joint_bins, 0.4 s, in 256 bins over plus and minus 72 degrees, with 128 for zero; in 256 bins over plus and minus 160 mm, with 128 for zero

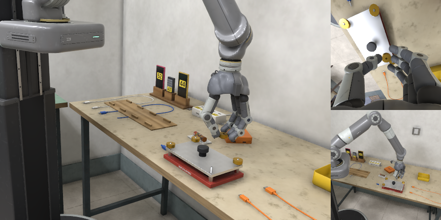R joints -14 50 -6 97 -2 38 -47, 619 96 122, 0 0 -100, 76 65 0, 23, tips 0 -22 175, 30 16 177, 0 24 178, -30 16 177. Torso joints 887. Base. Camera 874 -800 458, -42 86 -30, 89 46 5

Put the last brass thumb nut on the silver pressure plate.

147 128 145 128 104 128 71 14 128 128 128 128 128 128 128 128 128 128 128 128 128 128 128 128
